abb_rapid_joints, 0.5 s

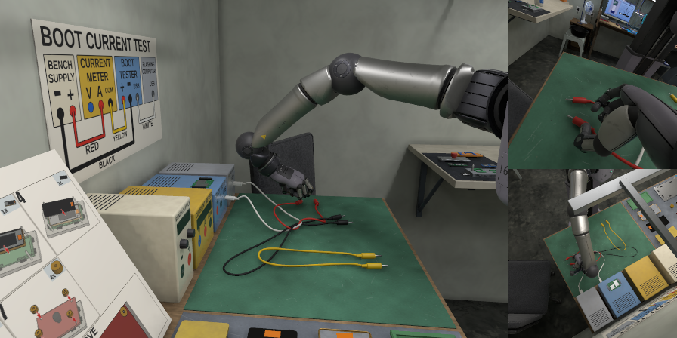R joints 110 41 4 60 141 91 26, 358 -472 848, -26 -40 -88, -84 54 0, 13, tips 14 21 90, 15 57 91, 6 36 62, -8 34 55. Torso joints 756. Base. Camera 557 522 1200, -8 -96 -26, -100 8 -1
MoveAbsJ [109.9,41.3,4.0,59.8,141.4,91.4,25.9], vmax, fine, tool0;
g_MoveTo 12.6;
Set_thumb [14.3,21.5,89.9];
Set_index [14.7,57.3,91.3];
Set_middle [5.6,36.1,62.1];
Set_ring [-8.1,33.8,55.1];
Set_torso [755.6];
Set_base [0.0,0.0,0.0];

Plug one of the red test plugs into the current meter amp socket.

MoveAbsJ [104.7,41.1,5.8,58.0,141.5,88.6,25.4], vmax, fine, tool0;
g_MoveTo 12.8;
Set_thumb [14.4,21.2,89.9];
Set_middle [5.6,36.1,62.2];
Set_ring [-8.1,33.8,55.2];
Set_base [0.1,0.0,0.0];
